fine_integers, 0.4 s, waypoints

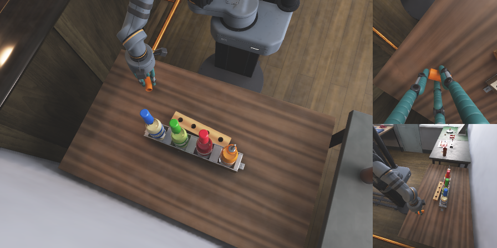R 419 -268 45, 3 -5 -100, 4 100 -5, 33. Camera 784 140 984, -25 -19 -95, -38 92 -8
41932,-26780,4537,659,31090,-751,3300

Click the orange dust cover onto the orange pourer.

43984,-20215,10837,-3837,29324,-3639,2216
